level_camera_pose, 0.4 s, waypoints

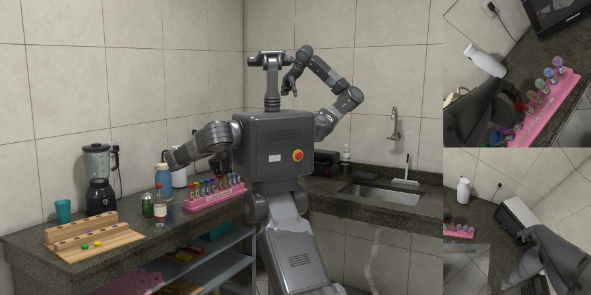R 338 142 2080, 0 100 0, -40 0 92, 96, tips 15 -12 123, 21 106 124, 4 106 125, -13 107 122, -28 104 102. L -17 553 2052, 0 100 0, 49 0 -87, 22, tips 15 -27 124, 24 -64 125, 6 -64 126, -10 -43 56, -22 -42 51. Base. Camera 681, 0 19 98, 100 1 0
R585536770500600500460500592096t500500500i500500500m500500500r500500500l500500500 L496638763500600500549500413022t500500500i500500500m500500500r500500500l500500500 B500500500

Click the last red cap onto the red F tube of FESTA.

L495636762500600500549500413029t500502500i500495500m500495500r500500501l500500501
